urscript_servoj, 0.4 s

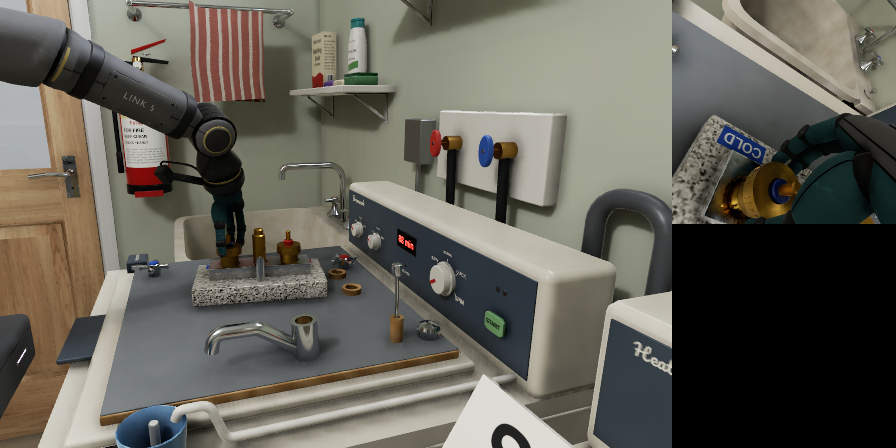R joints 21 26 42 97 6 43 -52, 486 171 96, -6 -13 -99, 44 89 -15, 44, tips 13 11 104, 21 68 105, 6 68 105. Torso joints 578. Base. Camera 414 -615 335, 31 92 -25, 95 -32 0
servoj([0.3612, 0.4463, 0.7327, 1.6960, 0.1021, 0.7576, -0.9053])
rq_move(117)
set_thumb([0.013, 0.011, 0.104])
set_index([0.021, 0.068, 0.105])
set_middle([0.006, 0.068, 0.105])
set_torso([0.578])
set_base([0.000, 0.000, 0.0000])

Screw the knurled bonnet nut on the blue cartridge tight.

servoj([0.3070, 0.7968, 0.8683, 1.2751, -0.0749, 1.3317, -1.6390])
rq_move(111)
set_thumb([0.012, 0.010, 0.104])
set_base([0.000, 0.000, 0.0002])
